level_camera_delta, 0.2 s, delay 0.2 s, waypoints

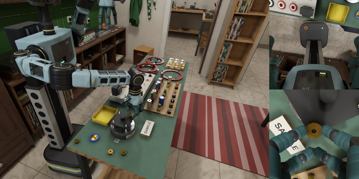R 13 574 628, 0 100 0, -69 0 73, 18, tips 19 -17 130, 19 17 131, -19 6 127, -19 -6 127. L -129 170 852, 0 100 0, -19 0 -98, 112, tips 19 66 131, 19 -66 131, -19 -66 131, -19 66 131. Base. Camera 680, 2 56 83, 100 -3 0

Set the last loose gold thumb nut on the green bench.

R489500506499421501485t500510497i500482493m500492498r500508498 L500500499500500500500 B500500500
